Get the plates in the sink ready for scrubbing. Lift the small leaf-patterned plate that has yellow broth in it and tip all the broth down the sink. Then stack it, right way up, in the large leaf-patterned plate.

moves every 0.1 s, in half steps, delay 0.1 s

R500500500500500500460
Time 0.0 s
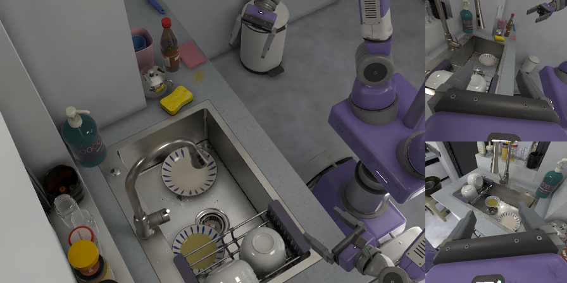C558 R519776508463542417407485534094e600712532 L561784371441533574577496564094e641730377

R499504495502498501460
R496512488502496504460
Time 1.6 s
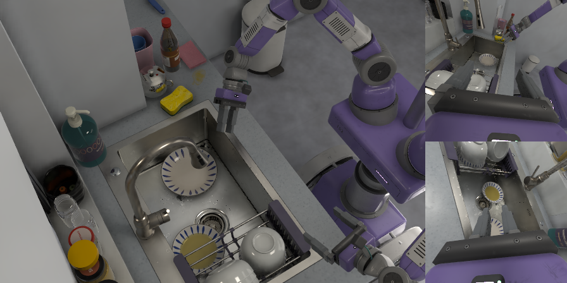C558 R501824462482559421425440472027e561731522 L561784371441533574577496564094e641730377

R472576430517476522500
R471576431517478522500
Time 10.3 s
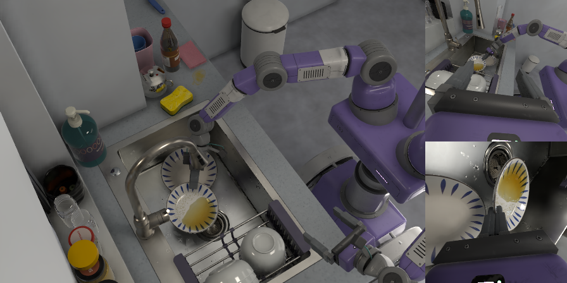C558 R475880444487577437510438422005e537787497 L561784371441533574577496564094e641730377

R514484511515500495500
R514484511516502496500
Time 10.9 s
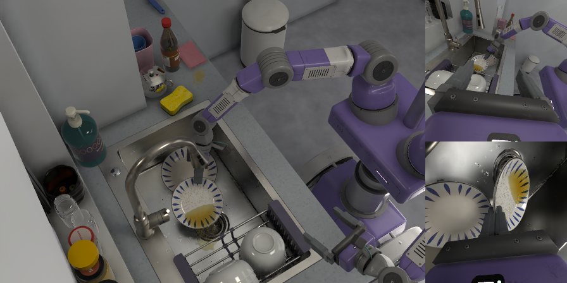C558 R479876448489588453506454412005e539775490 L561784371441533574577496564094e641730377

R515482509516504496500
R518484509516506496500
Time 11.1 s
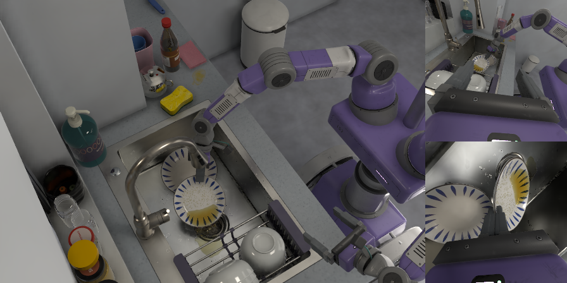C558 R481874449491591459506460409005e540772487 L561784371441533574577496564094e641730377

R525482506518508494500
R531482503519510493500
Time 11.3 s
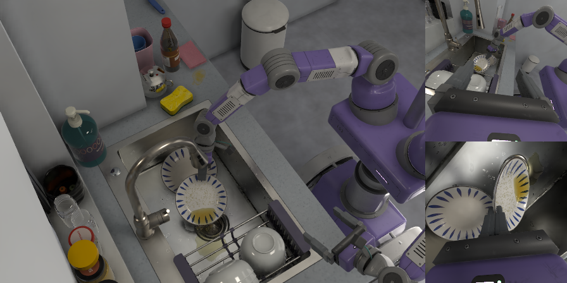C558 R483873450491594466502466406005e542768483 L561784371441533574577496564094e641730377

R536478498519514493500
R542478500521518492500
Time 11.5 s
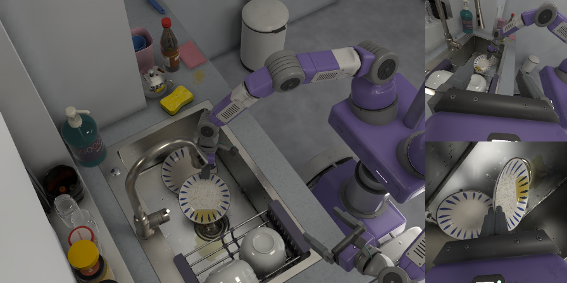C558 R487871450493596473497473404005e544765478 L561784371441533574577496564094e641730377

R546478497522520490500
R547478496522520490500
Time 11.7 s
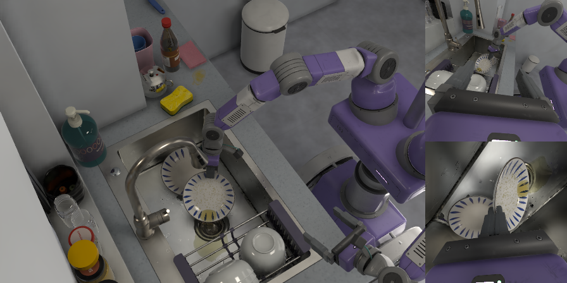C558 R491868450494598482490482402005e548761473 L561784371441533574577496564094e641730377

R544480496522520490500
R542480497521518492500
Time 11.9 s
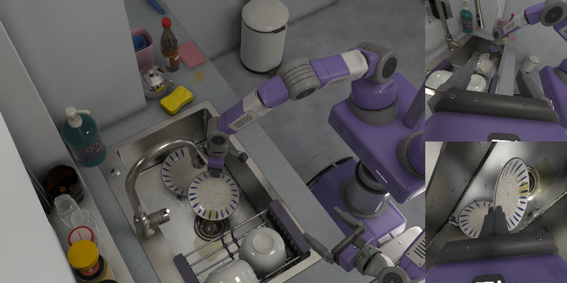C558 R496866450497600491482491402005e552759466 L561784371441533574577496564094e641730377

R534482497516514493500
R527486498512510496500
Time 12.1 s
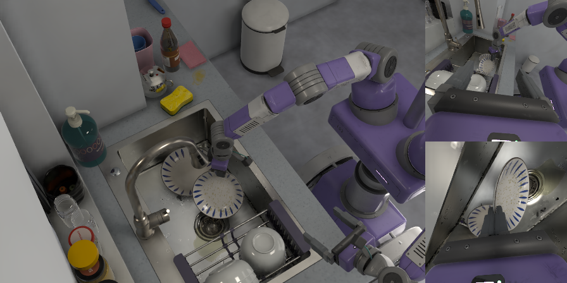C558 R500864449499600499475499403005e557757461 L561784371441533574577496564094e641730377

R517492499508508498500
R511494497505504499500
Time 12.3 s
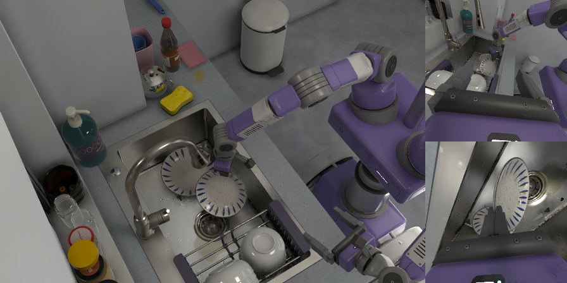C558 R503863449501600503472503404005e559757458 L561784371441533574577496564094e641730377

R502492497504502498500
R498492492505500499500
